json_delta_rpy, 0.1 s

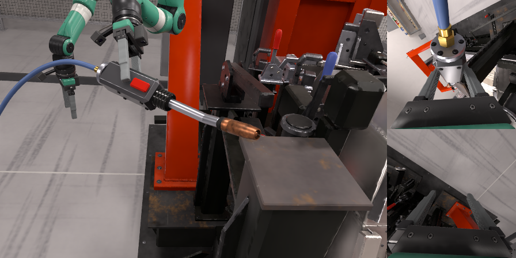R 273 -26 956, 0 0 -100, -9 -100 0, 80. L 292 479 1280, 37 76 -54, -60 -25 -76, 52. Base. Camera 590 1020 1571, -56 -62 -54, -78 62 9

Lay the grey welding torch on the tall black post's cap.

{"left": {"position": {"x": -6.2, "y": 17.3, "z": 3.9}, "rotation": {"roll": -1.1, "pitch": 3.7, "yaw": 0.0}, "grip": 0.52}}
